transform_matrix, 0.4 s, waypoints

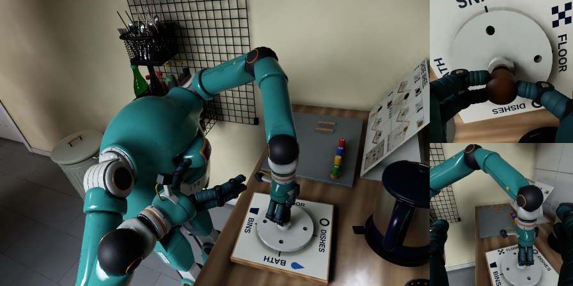R 344 -217 353, 22 97 -7, 98 -21 4, 126, tips 0 -75 146, 12 74 147, -12 74 147. L 455 -68 92, 0 0 -100, 21 98 0, 26, tips 0 23 130, 12 -19 130, -12 -20 131. Base. Camera 616 -606 777, -43 68 -59, 89 44 -15
right matrix: -0.024 0.976 0.217 0.344 0.080 -0.215 0.973 -0.217 0.997 0.041 -0.072 0.353; gripper: 0.126; thumb: 0.000 -0.075 0.146; index: 0.012 0.074 0.147; middle: -0.012 0.074 0.147
left matrix: -0.978 0.210 -0.002 0.455 0.210 0.978 0.000 -0.068 0.002 -0.001 -1.000 0.092; gripper: 0.026; thumb: 0.000 0.023 0.130; index: 0.012 -0.019 0.130; middle: -0.012 -0.020 0.131
base: 0.000 0.000 0.000

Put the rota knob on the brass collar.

right matrix: -0.024 0.976 0.217 0.344 0.079 -0.215 0.973 -0.217 0.997 0.040 -0.072 0.353
left matrix: -0.978 0.209 -0.003 0.455 0.209 0.978 0.000 -0.067 0.002 -0.001 -1.000 0.084; gripper: 0.011; thumb: 0.000 0.018 0.128; index: 0.012 -0.016 0.129; middle: -0.012 -0.013 0.127
